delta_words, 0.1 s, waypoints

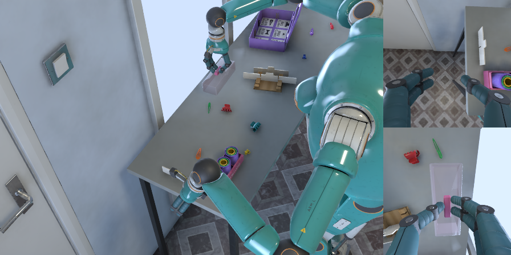R -14 1303 1451, -3 100 -4, -88 0 47, 10, tips 0 -13 146, 12 15 147, -12 14 147. L -135 1267 835, -34 91 23, 56 0 83, 50, tips 0 34 145, 12 -33 146, -12 -33 146. Base. Camera 1396, -7 75 66, 100 9 0

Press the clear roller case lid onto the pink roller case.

R up 40 near 60 ccw 1 close 10t500511495i500492497m500491497 L near 1 tipaway 0 close 1t500500500i500500500m500501500 B500500500
